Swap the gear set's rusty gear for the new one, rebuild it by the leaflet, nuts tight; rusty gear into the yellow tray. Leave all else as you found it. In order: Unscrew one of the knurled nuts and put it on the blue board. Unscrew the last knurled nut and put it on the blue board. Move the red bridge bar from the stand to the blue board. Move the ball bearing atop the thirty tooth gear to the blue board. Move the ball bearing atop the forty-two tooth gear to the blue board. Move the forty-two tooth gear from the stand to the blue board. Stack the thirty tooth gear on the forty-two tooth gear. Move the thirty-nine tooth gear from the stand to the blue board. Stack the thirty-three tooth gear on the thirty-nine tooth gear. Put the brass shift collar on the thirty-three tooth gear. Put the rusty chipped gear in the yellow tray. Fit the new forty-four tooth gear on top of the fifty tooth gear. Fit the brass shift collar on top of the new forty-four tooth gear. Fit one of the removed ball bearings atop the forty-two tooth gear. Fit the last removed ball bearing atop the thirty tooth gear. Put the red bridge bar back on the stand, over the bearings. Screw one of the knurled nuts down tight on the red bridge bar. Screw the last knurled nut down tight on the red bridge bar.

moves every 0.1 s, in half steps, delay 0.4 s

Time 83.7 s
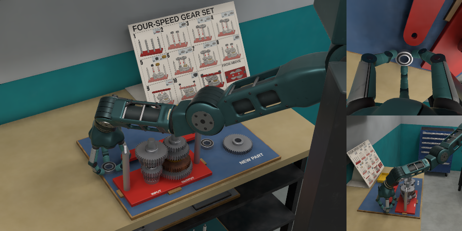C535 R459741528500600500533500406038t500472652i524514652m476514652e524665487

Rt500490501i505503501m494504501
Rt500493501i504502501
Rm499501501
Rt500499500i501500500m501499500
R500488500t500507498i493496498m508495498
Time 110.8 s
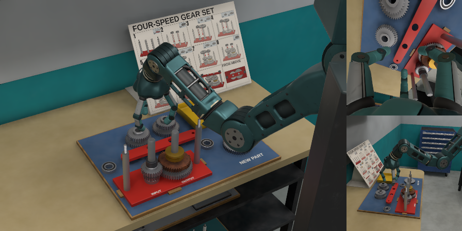C535 R491709543499600501545502411068t500458652i537521652m464521652e547683492

R542504441t500498501i502501501
R530528457
R516558479
R505580494
R500588500
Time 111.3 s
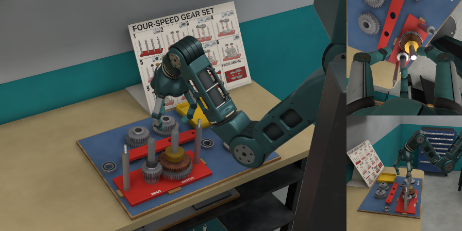C535 R504700526499600501548501412065t500459653i536521652m465520652e553689485

R500580500t500504500i498499500m502499500
R500556500t500509500i493496500m507496500
R500532500t500513500i489494500m510494500
R500514500500498500500t500508500i490494500m510494500
Rt500501500i495497500m504498501
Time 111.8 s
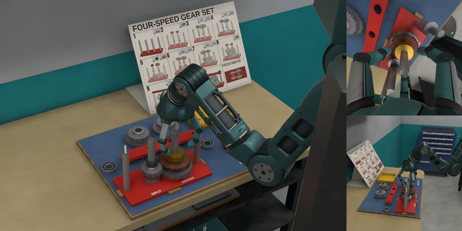C535 R506721524500600500548500412064t500460653i535520653m465520652e563695478

Rt500505498i496498498m503498499
R500502500t500512496i488493495m511494495
Rt500518493i481489491m519489491
Rt500519493i479488490m521488490
R501496499i479488491m520488491
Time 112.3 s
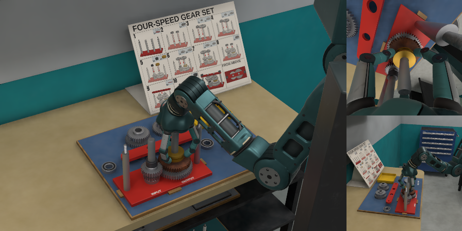C535 R506724524500600500549500413049t500467653i528516653m472516653e564695477

R501478499
R500454500
R500422500
R500402500
R499400501
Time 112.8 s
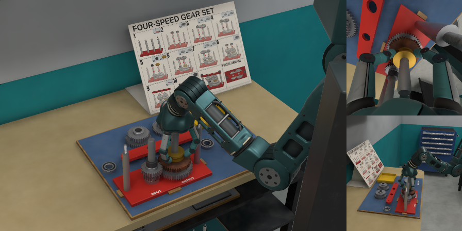C535 R506723524500600500549500413046t500469652i527516652m473516652e564695477

R495412509
R481442526
R466472547
R451496569
R442510582
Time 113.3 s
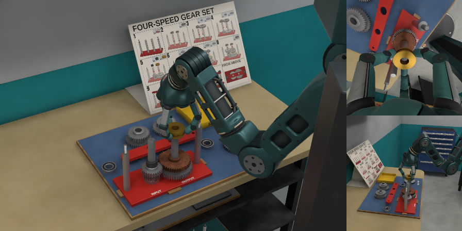C535 R505700524500600500549500413045t500470652i527516652m473516652e553689484

R439522585
R439532582
R440536581
R444534576
R456524560
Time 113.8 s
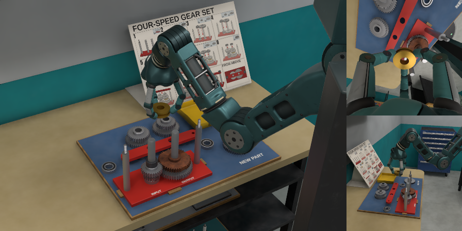C535 R492699542501600499549499413045t500470652i527516652m473516652e544679495

R471516541
R484508521
R493502507
R499498501
hold
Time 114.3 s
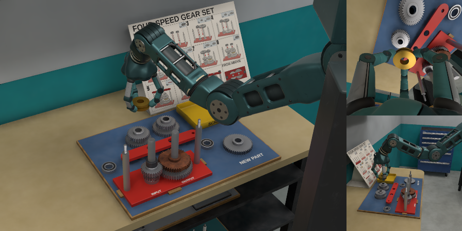C535 R479707560501600499549499413045t500470652i527516652m473516652e537667504

hold
R500516500
R500534500
R501556499
R501570499
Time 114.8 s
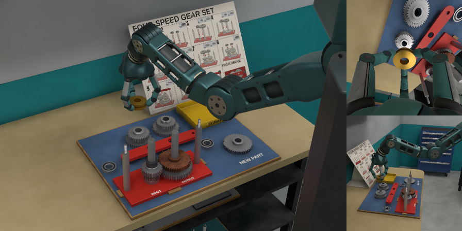C535 R478708561500600500549500413045t500470652i527516652m473516652e536667505

R501572499
R500564500
R500544500
R500526500t500513496i485491494m515491494
R500510500t500504499i495497499m505497499
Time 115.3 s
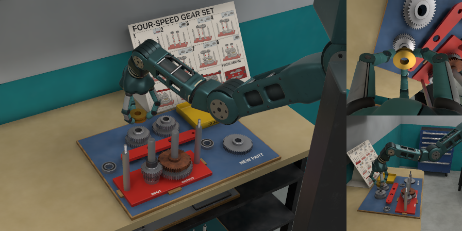C535 R479723561501600500549499413045t500470652i527516652m473516652e538669504

Rt500499500i501500500m499500500
Rt500499500
Rt500499500i501501500m499501500
Rt500498500i502501500m498501500
Rt500494500i505503500m495503500
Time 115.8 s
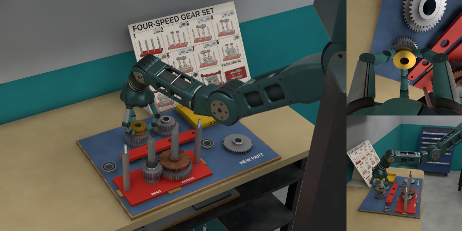C535 R478730561500600500549500413049t500468653i529516652m472516652e538669504

Rt500491500i507504500m493504500
Rt500493500i505503500m495503500
Rt500497500
R500498500t500499500i502501500m498501500
R501480499t500494500i506504500m494504500
R505458494t500488500i511506500m489506500
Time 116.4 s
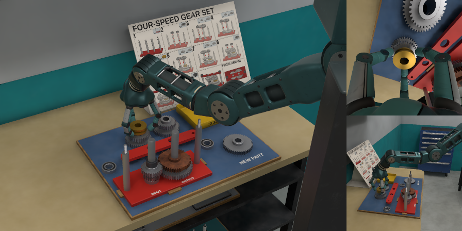C535 R478730561500600500549500413062t500460653i534520652m466520652e538670504

R519442476500498500500t500484500i514508500m486508500
R532436456500496500500
R542432441500496500500
R548432435499496499500
R549434431497494497500
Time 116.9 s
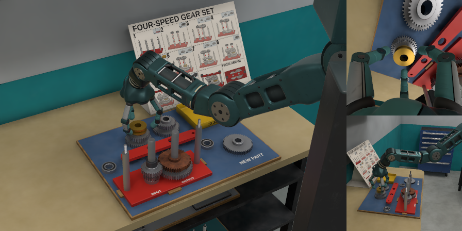C535 R479724560500600500549500413081t500451653i542524653m458524653e540672502

R550438430497494497500
R554448425499494499500
R557464422499494499500
R556482426497494497500
R548500435498494496500
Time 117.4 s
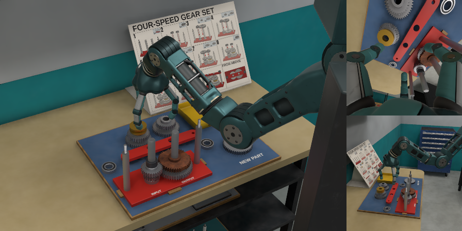C535 R492704542499600501553501415100t500442653i550529652m450529652e547682493

R530526457
R515550481
R504576496
R501594499
R501598499
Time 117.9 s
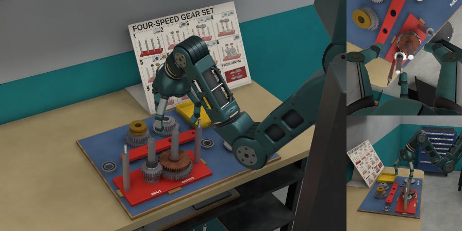C535 R505700525499600501557501418100t500442653i550529652m450529652e555690484

R501588499t500503500i498499500m503499500
R500562500t500509500i493496500m507496500
R500536500t500512500i490494500m511494500
R500516500t500510500i490494500
Rt500501500i497498500m503498500
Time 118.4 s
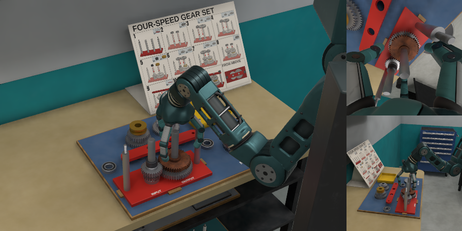C535 R506722524501600500557499418100t500442653i550529652m450529652e565696477

R500502500t500506499i491495499m510494499
Rt500514497i483490496m518489496
Rt500516496i480488495m521488495
Rt500516497
Ri481489496
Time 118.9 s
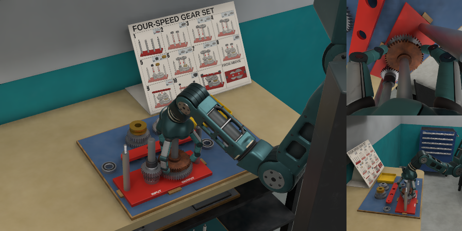C535 R506729524500600500557500418083t500450653i543525653m457525652e567696476

Rt500515498
R500488500
R500468500
R499438501
R500410500
R500390500
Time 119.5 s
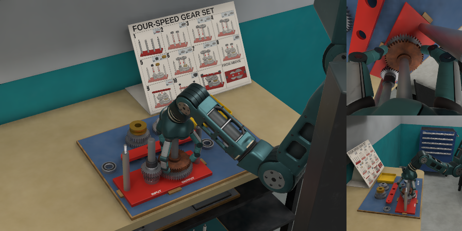C535 R506729524501600500557500418080t500451652i542524652m458524652e567696476

R500386500500498500500
R502398507500500500500
R507420519500502500500
R516444542500506500500
R528466571499510499500
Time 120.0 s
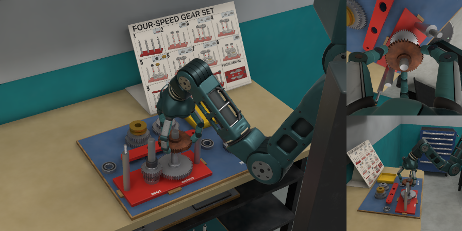C535 R506706524500600500558500418080t500451652i542524652m458524652e558692482

R536484592499514499500
R537498599500518500500
R536516597501520501500
R533534589501516501500
R531546585501514501500
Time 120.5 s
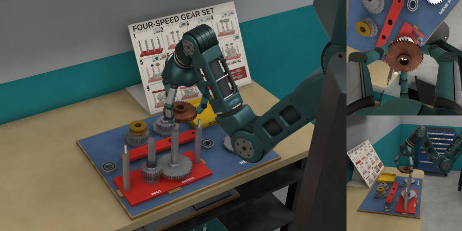C535 R512694541501600499550499413080t500451652i542524652m458524652e553685494

R532550583503512500500
R532552583503512500500
R531552585501512501500i481488496m519488496
R531552585501512501500i481488496m519487496
R531552585503510500500i481488496m519487496
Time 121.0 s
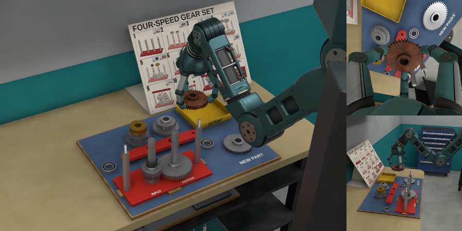C535 R520704562500600499538499408080t500451652i542524652m458524652e559684503

R530552583503510500500i482488496m519487496
R530548583504508501500i482488496m519487496
R525540571504506501500i482488496m519487495
R518528549501506501500i482488496m519487495
R510514528i482488496m519487495
